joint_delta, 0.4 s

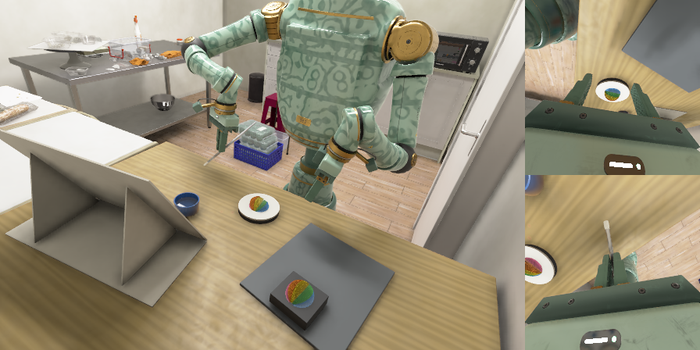R joints 67 39 -88 115 -153 104 60, 386 -150 97, 11 -3 -99, -26 -97 0, 6. L joints 12 15 -5 121 150 156 64, 375 206 111, 10 -30 -95, 95 30 0, 70. Torso joints 450. Base. Camera 967 501 554, -66 -53 -54, -66 75 7

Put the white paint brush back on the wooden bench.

R566446385465461501820494 L499498501498500497499500 T501
